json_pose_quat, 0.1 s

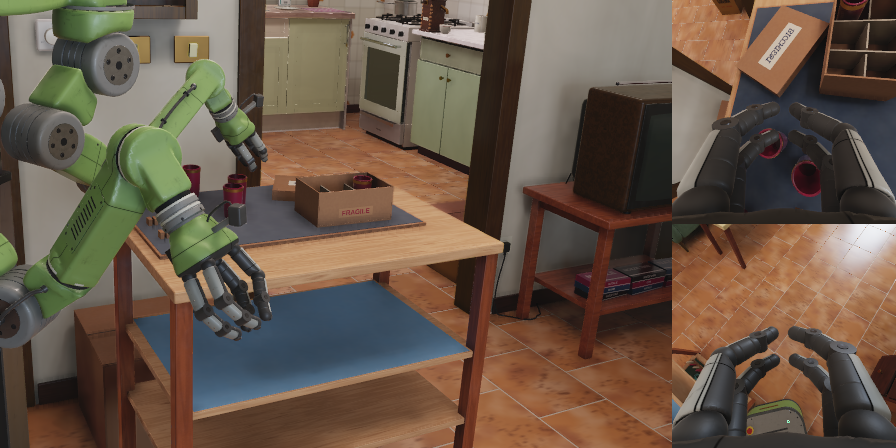R 513 -208 143, 62 -11 -78, -20 -98 -2, 10, tips 18 -13 147, 18 13 146, -18 13 146, -18 -13 146. L 239 613 130, 25 56 -79, 75 -63 -20, 10, tips 18 13 147, 18 -13 147, -18 -13 147, -18 13 147. Base. Camera 824 -1128 618, -20 92 -33, 97 23 6
{"right": {"position": [0.513, -0.208, 0.143], "rotation": [0.022, 0.938, -0.097, 0.333], "gripper": 0.010, "thumb": [0.018, -0.013, 0.147], "index": [0.018, 0.013, 0.146], "middle": [-0.018, 0.013, 0.146], "ring": [-0.018, -0.013, 0.146]}, "left": {"position": [0.239, 0.613, 0.130], "rotation": [0.220, -0.870, -0.371, -0.240], "gripper": 0.010, "thumb": [0.018, 0.013, 0.147], "index": [0.018, -0.013, 0.147], "middle": [-0.018, -0.013, 0.147], "ring": [-0.018, 0.013, 0.147]}, "base": [0.000, 0.000, 0.000]}

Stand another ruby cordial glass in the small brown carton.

{"right": {"thumb": [0.018, -0.013, 0.146], "index": [0.018, 0.013, 0.147], "middle": [-0.018, 0.013, 0.147], "ring": [-0.018, -0.013, 0.147]}, "left": {"position": [0.196, 0.599, 0.129], "rotation": [0.240, -0.834, -0.448, -0.217]}}
